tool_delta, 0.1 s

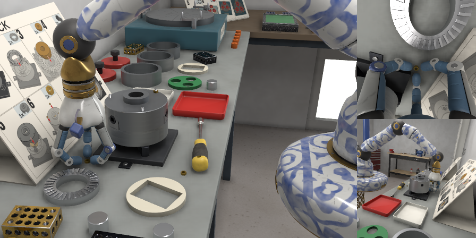R -186 423 699, -1 100 0, -92 -1 39, 20, tips 0 -18 133, 16 9 133, -15 9 132. Base. Camera 426, 0 42 91, 100 0 0

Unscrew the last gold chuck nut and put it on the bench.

R500500491t500501499i501500500m500500500 B500500500
